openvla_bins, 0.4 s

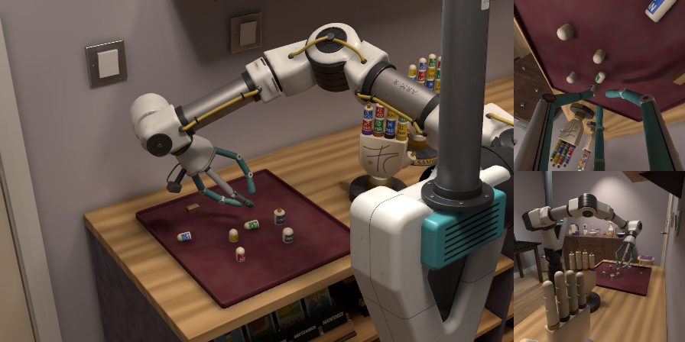R -24 59 1509, 61 55 57, -34 -46 82, 28, tips 0 -20 199, 18 10 200, -18 10 200. Base. Camera 873, -1 -87 -49

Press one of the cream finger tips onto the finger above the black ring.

128 128 128 128 128 128 34 128 115 128 120 123 128 136 123 128 128 128 128
